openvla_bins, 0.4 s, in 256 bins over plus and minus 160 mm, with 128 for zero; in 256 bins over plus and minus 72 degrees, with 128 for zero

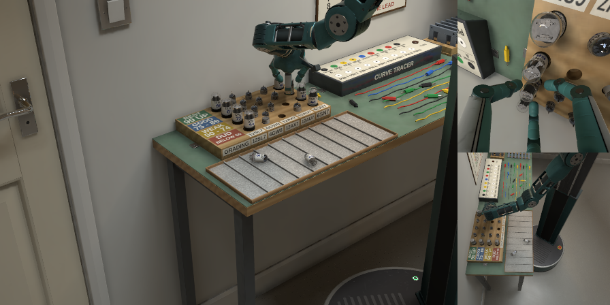R 184 -214 1931, 8 55 83, -91 39 -16, 44, tips 0 -31 152, 26 15 152, -26 15 152. Base. Camera 859, -4 -87 -49

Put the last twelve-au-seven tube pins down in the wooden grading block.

113 136 69 116 139 162 76 128 128 128 128 128 128 128 128 128 128 128 128
